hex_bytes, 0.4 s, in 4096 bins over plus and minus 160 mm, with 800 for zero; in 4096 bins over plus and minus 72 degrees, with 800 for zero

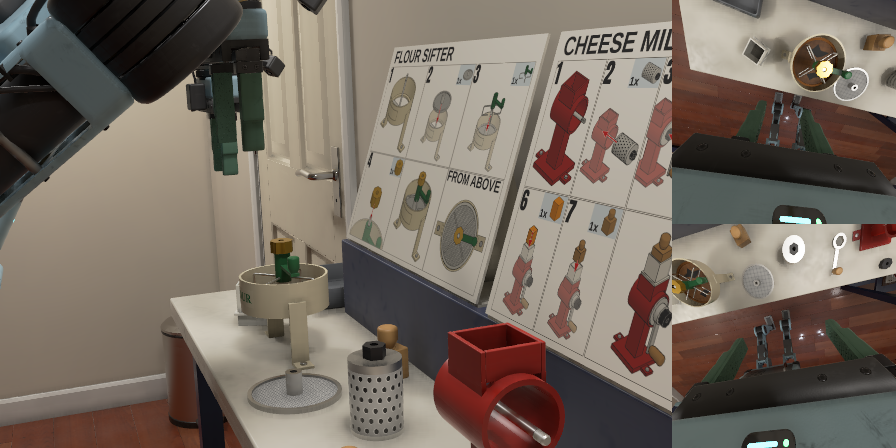R -103 65 861, 0 100 0, 33 0 -94, 110. L -161 128 1167, -1 100 0, 33 0 -94, 48. Base. Camera 388, -1 19 98, 100 5 0

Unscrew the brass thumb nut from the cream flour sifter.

800800800800800800000A4BAC1A8580C8028018FF800800800
